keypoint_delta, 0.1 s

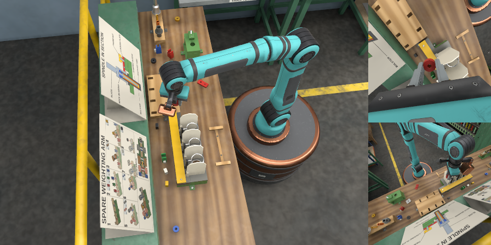R -31 1152 681, 3 100 9, 98 -1 -22, 28. Camera 2227, 0 89 45, 100 0 0

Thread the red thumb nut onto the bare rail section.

R486549527500500498493501507
